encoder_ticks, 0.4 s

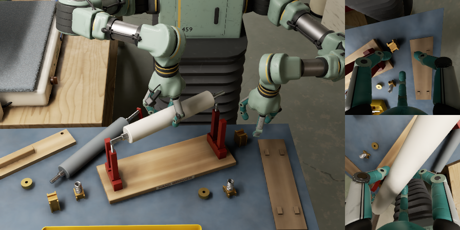R joints 113 27 -98 93 -105 110 -3, 505 -112 228, 0 1 -100, -85 -53 0, 47, tips 0 -38 147, 22 18 145, -22 18 145. L joints 83 38 -74 110 -127 127 139, 431 155 120, -16 -6 -98, -36 93 0, 58, tips 0 37 147, 31 -19 146, -32 -18 146. Torso joints 400. Base. Camera 1491 -125 1148, -73 2 -68, 2 100 1
3329,2352,930,3104,848,3305,2015,47,0,-38,147,22,18,145,-22,18,145,2993,2477,1202,3297,604,3497,3628,58,0,37,147,31,-19,146,-32,-18,146,400,0,0,2048

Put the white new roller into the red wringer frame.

3321,2371,944,3139,840,3309,2157,33,0,-18,141,13,6,140,-11,3,139,2993,2477,1202,3297,604,3497,3628,58,0,37,147,32,-19,146,-32,-18,146,400,0,0,2048
